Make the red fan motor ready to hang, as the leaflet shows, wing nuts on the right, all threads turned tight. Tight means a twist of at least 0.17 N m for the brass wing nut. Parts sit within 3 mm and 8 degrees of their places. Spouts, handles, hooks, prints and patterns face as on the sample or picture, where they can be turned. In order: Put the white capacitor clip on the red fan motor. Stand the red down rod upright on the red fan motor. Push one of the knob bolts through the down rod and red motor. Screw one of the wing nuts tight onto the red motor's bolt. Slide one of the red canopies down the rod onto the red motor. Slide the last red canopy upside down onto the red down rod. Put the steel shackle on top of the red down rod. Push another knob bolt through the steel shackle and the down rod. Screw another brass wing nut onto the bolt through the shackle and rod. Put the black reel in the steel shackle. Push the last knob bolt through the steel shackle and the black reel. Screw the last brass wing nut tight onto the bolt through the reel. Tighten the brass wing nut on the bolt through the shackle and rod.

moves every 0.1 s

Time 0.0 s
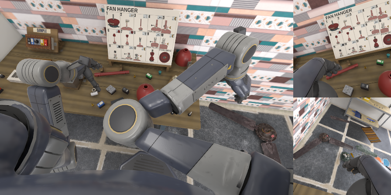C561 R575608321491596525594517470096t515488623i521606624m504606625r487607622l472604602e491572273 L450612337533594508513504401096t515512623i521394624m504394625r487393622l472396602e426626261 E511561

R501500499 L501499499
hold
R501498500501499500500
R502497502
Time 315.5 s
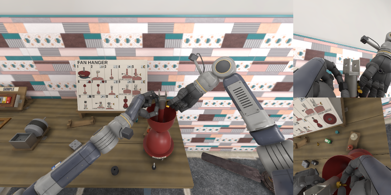C536 R519583351416534458503580560001t517535605i520558608m506544566r490542558l478540553e593588297 L512583354587531539503574433005t522468606i520441608m506455563r490457556l478458551e409617276 E500536

Rm500501498r500501498l500501498
R498499499t501506498i500493497m500500499l500500499 Lt499488495i501514492
R499499498t501501499i501498499m500500501r500500501l500499501 Lt499487494i501515490
R502499499507499501500t501499500i501501500 L502499499494500499500t499486494i501516490
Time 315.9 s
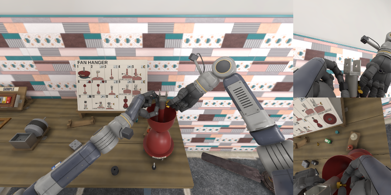C536 R520583351416534458503580560001t516535605i519558609m506545564r490543557l478541552e593588297 L512583354587531539503574433005t522468606i522441608m506455563r490457556l478458551e409617276 E500536

R509500500530497502500t501497501i501503500e515519480 L502499499475500498500
R513500500549496503500t500496502i500504500e519537464 L500500499459500498500
R511499498554496503500t500498500i500504500m500499502r500499501l501500501e509548459 L500501498455500498500
R506499498552496503500t500499500i499502500m500499505r500500503l500500503e496552458 L500501498457499498500
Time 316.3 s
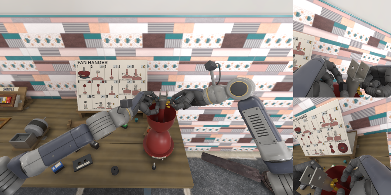C536 R524584352416552485496521598006t517532606i519562609m506544566r490542559l478540553e598602285 L513584353588544516505524403005t520468606i520441608m506455563r490457556l478458551e400596289 E500536

R502499500550497504500i499501499m500500506r500498506l501500503e485552458 L499501499458499498500e497449523
R500499500549497504500m500500506l500500503 L499500500458500498500e506471518
R499500499546497503500 L500499498462501498500
R497500499540497502500r500500502l500500502 L500499497467501498500
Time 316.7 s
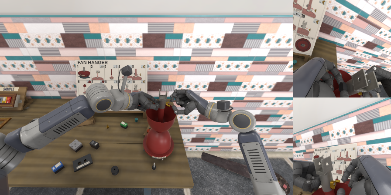C536 R524584353414547518492451587006t517532606i518563608m506544573r490540564l478540557e589623267 L513584352589544489505465406005t520468606i520441608m506455563r490457556l478458551e402581298 E500536

R496500499536497502500m500500501 L500499497469500498500
R496500500531498502500m500500501 L500499497474500498500
R498500500518500501500r500500501l501500501 L501499498486501499500
R499500499506500500500
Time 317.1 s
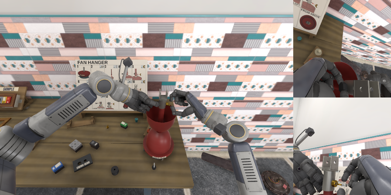C536 R523584354412536532491424564006t517532606i518563608m506544574r490541566l478540558e579631260 L513584351590536476504438421005t519468607i520441608m506455563r490457556l478458551e406578301 E500536

L500499498500500500500
Rl500499501
hold
hold
R492499498500501500500t501501500i500498500 L500499500500501500500
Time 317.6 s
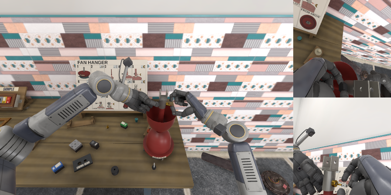C536 R523584354412536531491424564006t517532606i518563608m506544574r490540566l478539559e578631260 L513584351590536476504439421005t519468607i520441608m506455563r490457556l478458551e406578301 E500536

R486498497t500505500i500495500 L500499500500502500500t501487493i501514491
R489498497500501500500 Lt501488494i501514492
R496499498498501500500i500496500 L499499499502501500500t501490495i500512493
R500499499487501499500t501499499i500500499 L500499498512500500500i495512492e495501496
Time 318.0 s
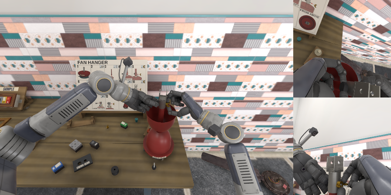C536 R519583354413537532492425565001t517535607i518559608m506544574r490540566l478539559e577631260 L513584351589537475503439421004t518467606i526442608m506455563r490457556l478458551e407579301 E500536

R500499499474502499500t501502498i500498498m500500498r500500498l501500499 L501499498522500501500t503491496
R500499499467503499500i500497498m500500497r500500497l501500497 L501500498527500501500i499512493
R500499498462503499500t501504499i501495498m500500497 L500500500532500501500e490514488
R500500499457503498500t502505498i501494497m500500497r500500497 L499500501536500502500
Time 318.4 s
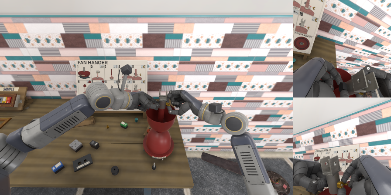C536 R519584353414548518493455589002t517535605i518559608m506544572r490540564l479539558e587623269 L513584352589544488503469405005t520468606i518441608m506455563r490457556l478458551e402582297 E500536

R500499499454503498500i501493497m500500497r500500497l500500498 L499499500537500502500
R500499499453504498500t501505498i501493496m500500497l500500498 L500499499538500501500
R500498499453504498500t502506498i502492496m500500497r500500497l501501498 L500498499539500501500e506548476
R500498498454504498500t502507498i502491495m500500497l501501498 L500498499540499501500
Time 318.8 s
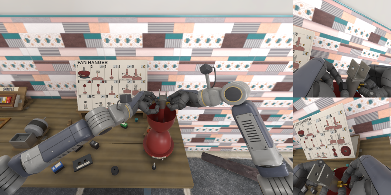C536 R519584352416550481498532595000t516536605i518558608m506544568r490540561l479539555e594604287 L513584353588544517502532405005t521468606i518441608m506455563r490457556l478458551e401599288 E500536

R500499498454504498500m500500497r500501498e495459532 L500498499540499501500
R500499499456503498500t502508497i502490493m500501498r500501498l500501498 L500498499537500501500
R500498499473502499500i502489493m500501498 L500499498523500501500t499491496
Rt502509497i501488492r500501498
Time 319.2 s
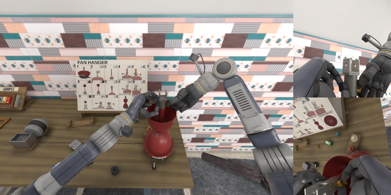C536 R519583350415535460503579561000t517536605i520559609m506544565r490541558l479541553e591591297 L513583354588531537502574432005t522468607i518441608m506455563r490457556l478458551e409617276 E500536

R500499498499500500500
Rm500500499l500501499
Rr499501499
Rt501504499i501494497r500500499 Lt498487493i503514491
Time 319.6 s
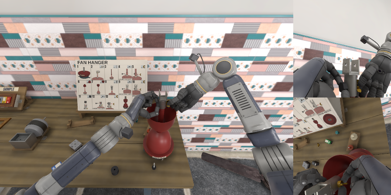C536 R519583350415534460503580560000t516537605i518559609m506545563r490542557l479542552e591591298 L513583354588531537502574433005t522468607i518441608m506455563r490457556l478458551e410618276 E500536

R501500499t500500499i500499500m500500501r500500501l500499501 Lt498486493i503515491
R506500499513499500500t500498500i500502500r500499501 L500499500490500500500t498484492i504516490
R513500500537497501500t500497501i499503499 L500499500470500499500
R515499500552496502500t500497500i500503499e515541462 L499500498456500498500e473438538
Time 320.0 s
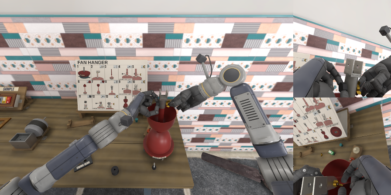C536 R523584351416546472500553585003t516534606i518561609m506545564r490541558l478541552e594596293 L513584354588539526503551414005t519468607i518441608m506455563r490457556l478458551e406611281 E500536

R510499499555496502500m500499503r500500502l500500502e505548457 L500501497454500499500
R504499499553497502500t501499500i500501499m500499505r500498503l500500503e492552456 L500501498456500499500
R501499499551497503500t501499501m500499507r500499506l500499503e481551456 L499500499457500499500e503461523
R499500499549496502500m500500506l500500503e477544457 L499499499459500499500
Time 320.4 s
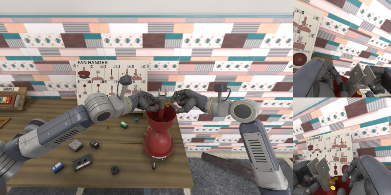C536 R525584353415552504495485599005t517533606i518562608m506543569r490540561l478540555e592618274 L512584353589546501504494400005t519468606i518441608m506455563r490457556l478458551e400586295 E500536

R498500500543497502500m500500505 L501499497464501498500
R497500500537498502500m500500502r500500502l500500502 L501499497469501498500
R495500499535498502500m500500502r500500502 L500499497471501499500
R496500499527498501500 L500499498478500499500
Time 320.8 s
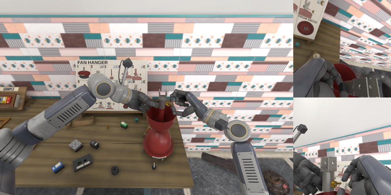C536 R523584354413538531493428569006t517532606i518563608m506543574r490540565l478540558e579630261 L513584351589538476503442418005t518468607i518441608m506455563r490457556l478458551e406580301 E500536

R499500500513499500500l501500501 L500499498490500499500
hold
hold
Rl500499501 Lt500489495i503513493r499500500l500500499
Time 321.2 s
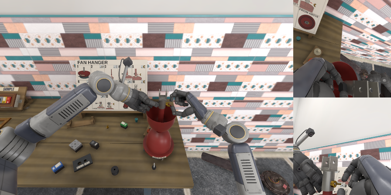C536 R523583354413536533492424564006t517532606i518563608m506543574r490540566l479540558e577631260 L513584351590536474502439421005t518468607i518441608m506455563r490457556l478458551e407579302 E500536

R495500498t501505500i501495500l500499501 Lt500494497i502509495m500500499r499499499l500499499
R487499497 Li502508496
R487498496t500504500i500495500 Lt500496498i499507496
R493499497i500501500
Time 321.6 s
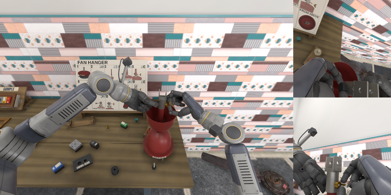C536 R520583354413536533492424564001t517536606i518560608m506543574r490540566l478539559e576632260 L512584351590536475502439421005t517468607i519440608m506455562r490456555l478457550e407580301 E500536

R496500498493500500500e508496503 L501500499506500501500t501495498i500509495m500500501r500501500
R497500498480501499500t501497500i500498499e516490511 L502500499517500501500t502494498i501510495l501501501
R498499498471502499500t502500499i501493497m500500499r500500499l500500499 L502501499525500501500t502492497i502511494
R497500498464503498500t503505497i502489495m500500497r500500497l501500497 L502500499530500502500t502491497i503512494e489511489
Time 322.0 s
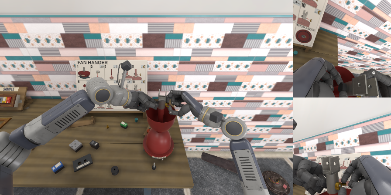C536 R519584353413544524493442581002t516535605i518560608m506543574r490540566l478539559e582628264 L512584352589541483503457410005t517468606i518440608m506455563r490457555l478458551e404582299 E500536

R498500499458503498500t503509496i502488494 L501500500534500502500t502490496i503513493
R498500499455503498500m500500497r500500497 L501500500537500502500i502513492
R498500499453504498500t502509496m500500497r500500497l501501498 L502500499539500502500t501490496e497533482
R499499498452504498500i502490494m500500497l501501498 L502499498540500501500
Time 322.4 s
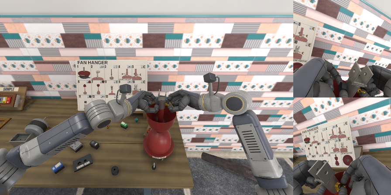C536 R519585352415552491498514599000t515536605i518557607m506543570r490540562l479540556e592613280 L512584353588546511503517402005t519467605i518440609m506455563r490457555l478458551e401592292 E500536

R499499498452503498500m500500497r500500497l500500498 L501499498541500501500
R499498498453503498500m500500497r500500497l500500498 L501499499541500502500
R499497498453503497500 L501498499541500502500
R499497497463503497500i502491496m500500497r500501497l500501498 L501499498532499501500t497491498i503515490
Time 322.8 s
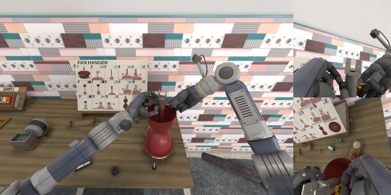C536 R519584351415537462502574567000t512538604i519555607m506543566r490540559l479540553e591595295 L512584354588534534502568427005t522467604i518439610m506455563r490457555l478458551e406613280 E500536

R498497497482502499500t506506498m500500497l500501498 L501499497516499501500
Ri501493497
Rt506504499i500495497m500501498r499501499l500501499 L504497495
R499497500500500499500t506502499i500497497 Li496509494
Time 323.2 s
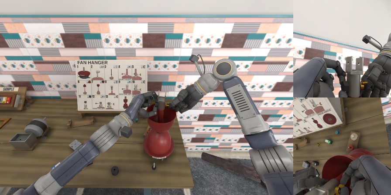C536 R519584350415534460503580560000t512538605i519555608m506544563r490541557l478541551e589593297 L512584355587532537502574432002t517466605i524444607m506455563r490457555l478458551e409617276 E500536

Rt507501500i501498499r500502499
Rt506500500i500499499m500500501r500502500
Rt506499500i500499499m500500502r500501502l501499502 Lt504493498i502510494
Rm500500504r500499503l501499503
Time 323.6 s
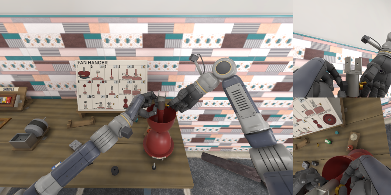C536 R519584350415534460503580560000t515537604i519556608m506544564r490542557l479541552e589592298 L512584355587532537502574433001t515465605i519444607m506455563r490457555l478458551e409618276 E500536

Rt503499501i500499499m500500504r500499504
Rl500499502
R498498498t502501501i501497498r500500501l500500501
Rt501501501i500498499m500500499r500500499 Lt503495499i501507496
R500498497t501500500i500499500m500500499r500500499l500500499e503497500 Lt501499500i501502499
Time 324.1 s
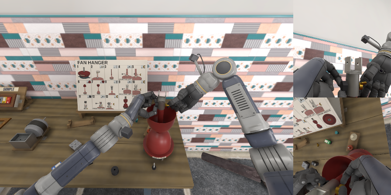C536 R519584350415534460504580560000t516537604i519556608m506544568r490541560l478540555e589592298 L512584355587531537502574433001t516465605i519444607m506455563r490457555l478458551e409618276 E500536

R503498496t500499500i500501500 Lt500501500i500499500
R506497494t500497501i500502500 Lt500503500i500498500
R507497494t500495501i500504500 L500498498t500504501i499497499
R507498495t500496500i500503499 L496499499t500505501i499496499r500500501
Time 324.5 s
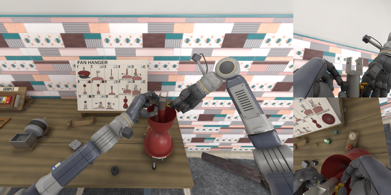C536 R521583349415534460503580560001t516536605i518559609m507544567r490541560l478540554e591592297 L513583354587531537502574433005t515468606i518441608m506455563r490457555l478458551e410618276 E500536

R505498496t500498499 L492499499t501506500i499492499m500501505r500501502l500501501
R502498497 L488499498t501506500i499494500m500501506r500502506l501502505
Rt500499501i499502500m500500503r500500502l501500502 L487499498498500500500t502501500m500500506r500501504l500501504
Rt501499502m500499505r500500503l500500503 L490499498493500499500m500500506r500501506l500501503
